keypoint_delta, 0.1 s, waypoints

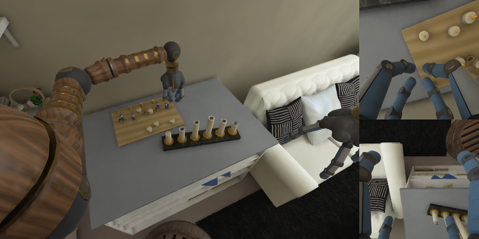R 519 528 303, 1 100 1, -93 1 38, 195, tips 0 -110 179, 109 0 179, 0 109 179, -109 0 179. L -37 650 707, 0 100 -1, -67 -1 -75, 28, tips 0 23 179, 24 0 179, 0 -24 179, -23 0 179. Base. Head 22 50. Camera 806, 0 77 64, 100 0 0

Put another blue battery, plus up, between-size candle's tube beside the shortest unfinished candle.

R501500500499501500499500499r500500500 L455533540504500504497499499t500501500i500500499m500500499r499500500 B500500500 E499500
